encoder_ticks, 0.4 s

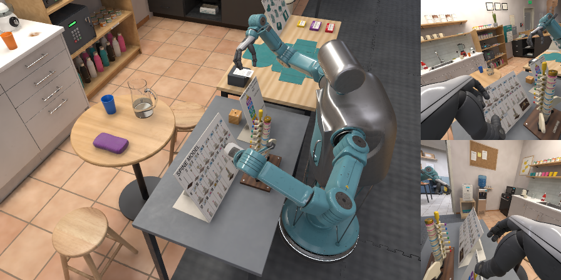R joints 76 54 -16 96 106 -96 21, 481 -269 1136, -23 53 -82, 86 51 8, 59, tips 15 9 124, 24 84 126, 7 84 126. L joints 122 72 -85 90 131 -77 -4, 490 311 1118, -21 -43 -88, -82 57 -8, 25, tips 16 -18 107, 16 -75 108, 6 -43 74. Torso joints 220. Base. Camera 481 1079 1988, 10 -70 -71, -99 -11 -4
2915,2663,1865,3138,3255,950,2289,59,15,9,124,24,84,126,7,84,126,3433,2872,1077,3067,3533,1170,1999,25,16,-18,107,16,-75,108,6,-43,74,220,0,0,2048

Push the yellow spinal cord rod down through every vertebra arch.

2920,2680,1862,3075,3236,902,2144,59,15,9,124,24,84,126,7,84,126,3433,2872,1077,3066,3533,1169,1999,26,16,-19,107,16,-75,108,6,-43,74,220,0,0,2048
